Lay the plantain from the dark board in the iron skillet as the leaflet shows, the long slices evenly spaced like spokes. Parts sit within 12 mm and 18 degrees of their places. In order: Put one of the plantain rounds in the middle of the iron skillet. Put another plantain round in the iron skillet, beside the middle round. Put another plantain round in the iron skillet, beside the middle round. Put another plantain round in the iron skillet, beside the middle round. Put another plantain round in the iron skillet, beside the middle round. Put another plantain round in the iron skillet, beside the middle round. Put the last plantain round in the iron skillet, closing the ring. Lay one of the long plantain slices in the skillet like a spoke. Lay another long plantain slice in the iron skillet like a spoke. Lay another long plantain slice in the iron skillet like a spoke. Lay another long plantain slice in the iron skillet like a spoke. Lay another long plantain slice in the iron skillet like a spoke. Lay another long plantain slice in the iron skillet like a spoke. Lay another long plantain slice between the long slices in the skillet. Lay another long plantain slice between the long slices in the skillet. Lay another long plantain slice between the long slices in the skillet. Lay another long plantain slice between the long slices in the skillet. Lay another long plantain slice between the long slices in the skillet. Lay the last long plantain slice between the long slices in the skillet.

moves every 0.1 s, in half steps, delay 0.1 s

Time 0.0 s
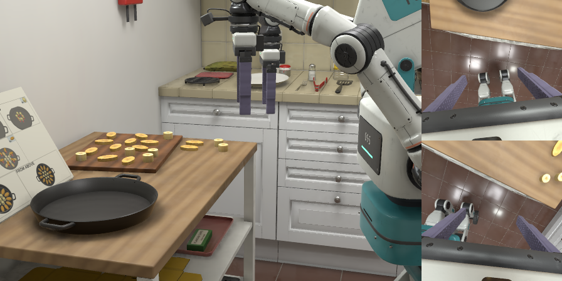C515 R542593679500600500500500600128e613540701 L519573591500600500500500600128e574534547

hold
R500496500 L500496500
R500486500e500486500 L500486500e500486500
R500472500e500470500 L500472500e500468498
R500458500e500460500 L500458500e500460500
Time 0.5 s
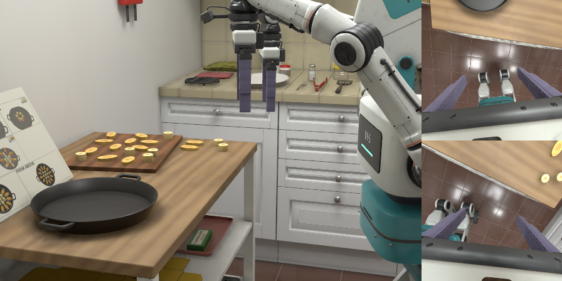C515 R542590679500600500500500600128e613539701 L519571591500600500500500600128e574534548

R500450500e500456498 L500450500e497464506
R500450500e500456496 L500450500e497464506
R500458500e500458498 L500458500e498462502
R500462500e500460500 L500462500e500460500
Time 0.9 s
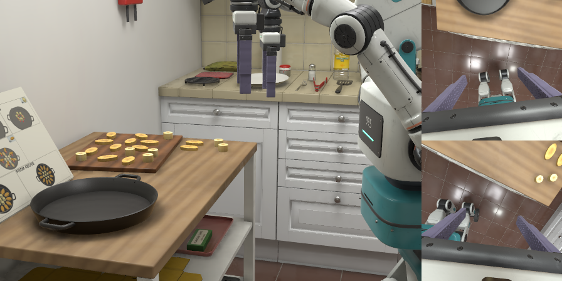C515 R542580679500600500500500600128e613530700 L520560591500600500500500600128e573525548

R500462500e500462502 L500462500e500460500
R500462500e500462502 L500460500e500460500
R500460500e500460500 L500460500e500460500
R500460500e500460500 L500460500e500460500
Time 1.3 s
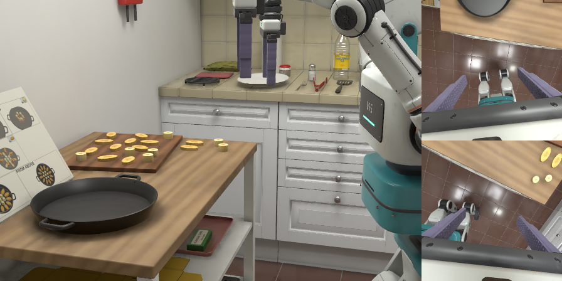C515 R542570679500600500500500600128e613519701 L520550591500600500500500600128e573514548

R500462500e500460500 L500462500e500460500
R500462500e500462500 L500462502e500460500
R500466500e500462502 L500466500e502458496
R500478500e500468504 L500478500e505458492
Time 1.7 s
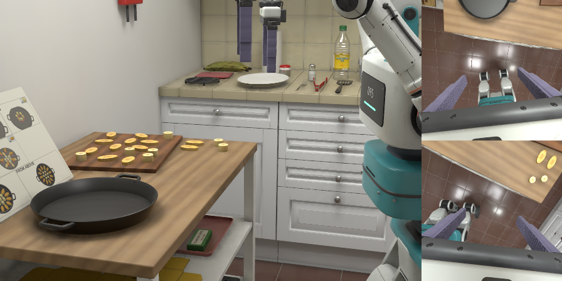C515 R542562679500600500500500600128e613512701 L520543591500600500500500600128e573508548

hold
hold
hold
hold
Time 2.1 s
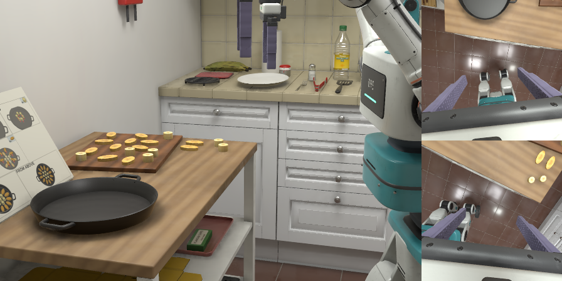C515 R542561679500600500500500600128e613508701 L520541591500600500500500600128e574502547

hold
B501500499
B504500493
B509500483
B516500471
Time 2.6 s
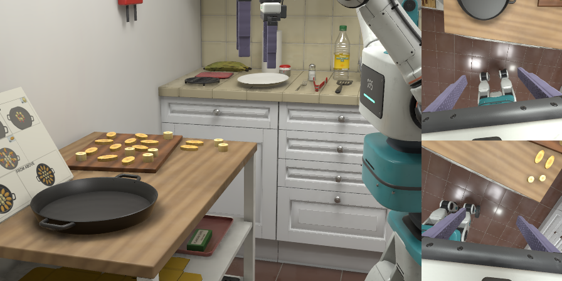C515 R543560680500600500502500600128e613508701 L519541592500600500501500600128e573502548

R500500502 L498500502 B522499460
B528499451
B533498442
R500500502 L500500502 B537498435
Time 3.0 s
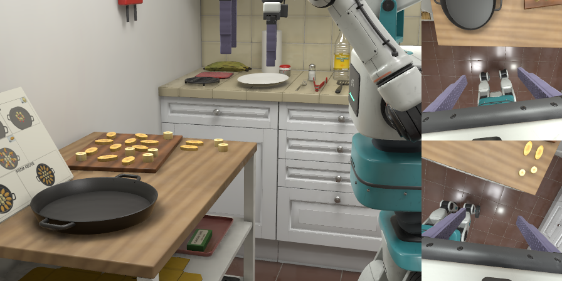C515 R545560691500600500515500599128e617508703 L510541608500600500514500599128e560502555

B539497430
B541497426
L500500502 B542497423
L500500502 B542497423
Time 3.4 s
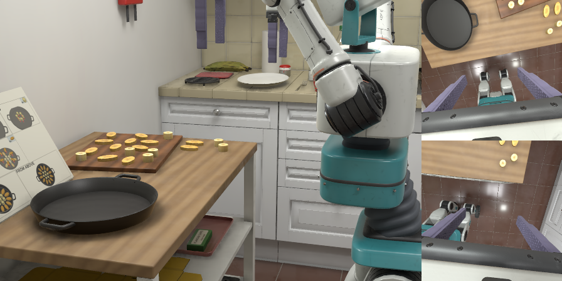C515 R554560712500600500539500592128e628508705 L499541640500600500539500592128e532503579

B541497425
B540497429
B537498434
B533498440
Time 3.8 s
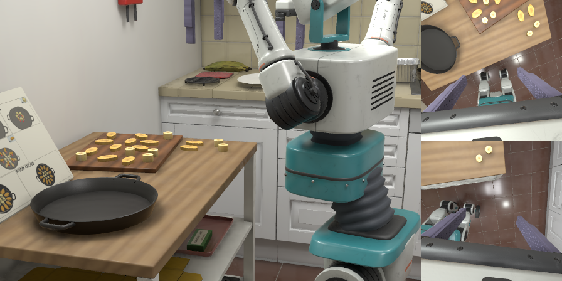C515 R565560726500600500556500583128e635508705 L496541666500600500556500583128e519503597

B528499448
B523499458
R500500498 B518499468
L498500498 B512500479
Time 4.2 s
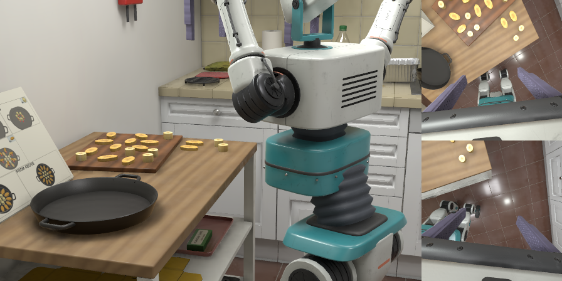C515 R575561735500600500569500573128e642508703 L498541687500600500568500573128e508503618

R498500500 B505500491
L498498496 B501500502
B500500511
B500500519
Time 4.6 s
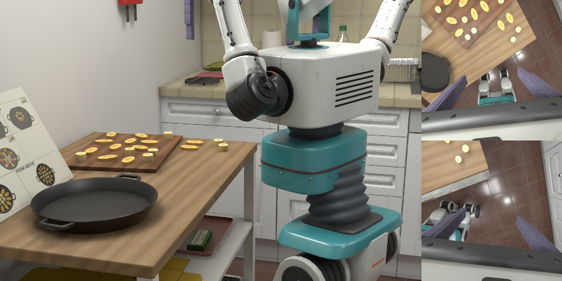C515 R575561736500600500569500572128e641508703 L498541688500600500569500572128e507502620

B500500528
R498500500 B500500536
B500500543
L498500498 B500500550
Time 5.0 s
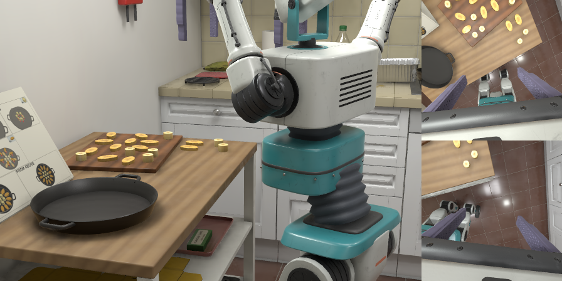C515 R563561735500600500562500578128e633508708 L491541681500600500562500579128e506502614

R498500500 B500500557
B500500563
B500500568
B500500572
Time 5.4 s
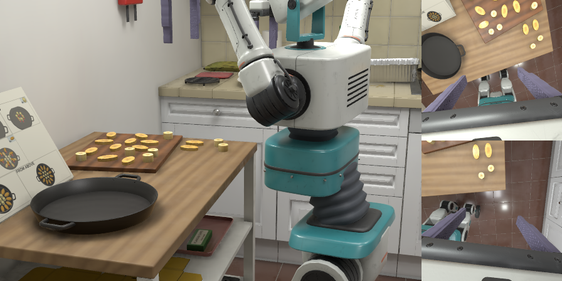C515 R540561731500600500547500588128e615508717 L479541664500600500547500588128e506502602

B500500576
L500500498 B500500578
B500500580
B500500581
